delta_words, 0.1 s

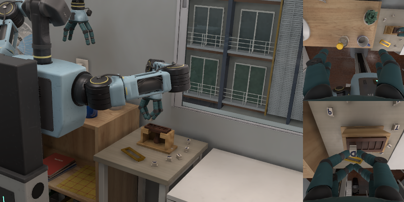R 15 611 1539, -9 98 -17, 86 -1 -51, 10, tips 19 -14 130, 19 13 131, -19 6 128, -19 -6 128. L -314 308 1674, 0 100 0, 88 0 -48, 112, tips 19 66 131, 19 -66 131, -19 -66 131, -19 66 131. Base. Camera 753, 1 33 94, 100 -4 0

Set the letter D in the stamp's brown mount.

R left 4 down 3 tipaway 0 close 10t500511496i500481491m500489495r500511495 L right 0 B500500500
